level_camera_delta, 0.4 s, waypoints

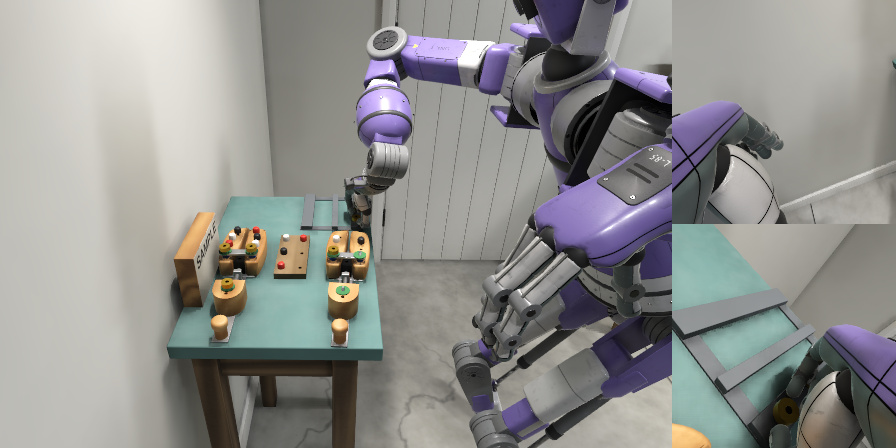R 51 564 934, 0 100 0, -36 0 93, 16, tips 17 25 106, 17 69 108, 7 44 74, -10 40 66. L 172 241 266, 0 100 0, 99 0 17, 96, tips 15 12 123, 21 -106 124, 4 -106 125, -13 -107 122. Base. Camera 573, 0 52 85, 100 0 0

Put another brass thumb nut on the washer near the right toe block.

R500500500500500500491t500505500i501491500m500500499r500500500 L500500500 B500500500
